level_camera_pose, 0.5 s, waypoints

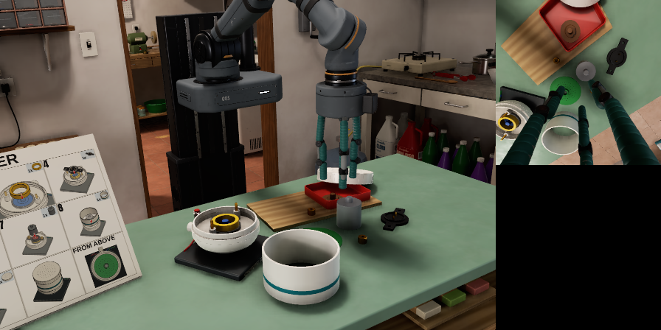R 176 365 932, -1 100 1, 87 0 49, 57. Camera 499, -2 33 94, 100 6 0
R544591483499600501587500549057

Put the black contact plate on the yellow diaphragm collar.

R574604492500600500587500549058
